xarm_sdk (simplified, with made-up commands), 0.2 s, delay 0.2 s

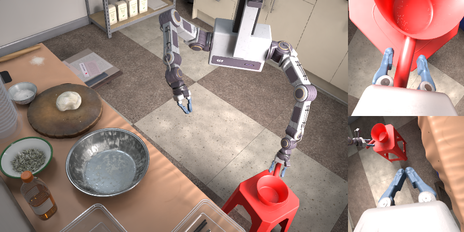R 482 -211 902, 39 48 -79, 73 -69 -6, 0. L 475 309 523, 47 -12 -87, -26 -97 0, 50. Base. Camera 1443 -185 1897, -67 -6 -74, -16 99 6
right.set_servo_cartesian([482.5, -211.4, 901.6, -175.4, -38.0, 43.8])
right.set_gripper_position(0)
left.set_servo_cartesian([474.7, 308.7, 523.4, -179.7, -29.2, -15.0])
left.set_gripper_position(589)
base.move(0.0, 0.0, 0.0)

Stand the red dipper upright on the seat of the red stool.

right.set_servo_cartesian([482.6, -211.3, 901.7, -175.4, -38.0, 43.8])
left.set_servo_cartesian([465.1, 310.8, 595.0, -179.7, -29.2, -15.1])
base.move(0.1, 0.0, 0.0)
